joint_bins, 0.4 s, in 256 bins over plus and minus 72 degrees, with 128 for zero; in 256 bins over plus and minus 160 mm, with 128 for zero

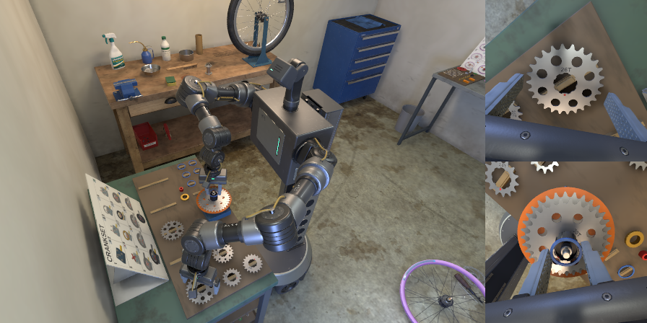R joints 113 -9 -104 101 -68 19 136, 414 56 989, 0 0 -100, 91 -42 0, 41. L joints 104 37 -125 82 -65 15 1, 586 373 900, 0 -1 -100, 73 -68 0, 110. Torso joints 722. Base. Camera 673 813 1905, -34 -65 -68, -91 42 4

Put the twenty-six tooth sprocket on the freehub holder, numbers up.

128 128 128 128 128 128 128 65 126 128 128 127 130 127 128 255 128 128 128 128
